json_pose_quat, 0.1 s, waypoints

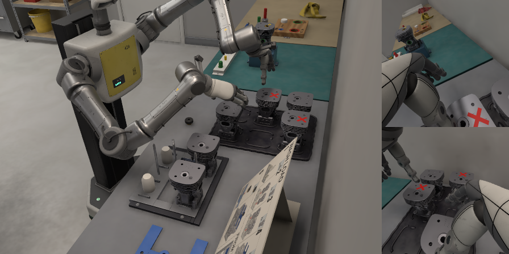R 646 31 178, -15 58 -80, 98 22 -2, 104, tips 9 -10 133, 24 113 135, 7 113 135, -12 113 131. L 717 231 199, 24 4 -97, 21 -98 1, 104, tips 9 9 133, 25 -110 136, 7 -111 136, -11 -112 132. Base. Camera 1187 -965 885, -48 65 -59, 83 55 -6
{"right": {"position": [0.646, 0.031, 0.178], "rotation": [0.253, -0.597, -0.738, -0.190], "gripper": 0.104, "thumb": [0.009, -0.010, 0.133], "index": [0.024, 0.113, 0.135], "middle": [0.007, 0.113, 0.135], "ring": [-0.012, 0.113, 0.131]}, "left": {"position": [0.717, 0.231, 0.199], "rotation": [0.009, -0.987, -0.104, -0.122], "gripper": 0.104, "thumb": [0.009, 0.009, 0.133], "index": [0.025, -0.110, 0.136], "middle": [0.007, -0.111, 0.136], "ring": [-0.011, -0.112, 0.132]}, "base": [0.000, 0.000, 0.000]}

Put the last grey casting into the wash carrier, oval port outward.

{"right": {"position": [0.644, 0.032, 0.151], "gripper": 0.103, "thumb": [0.009, -0.011, 0.133], "middle": [0.007, 0.112, 0.135]}, "left": {"position": [0.717, 0.230, 0.199], "thumb": [0.009, 0.010, 0.133], "index": [0.025, -0.111, 0.136], "middle": [0.006, -0.112, 0.136]}, "base": [0.000, 0.001, 0.000]}
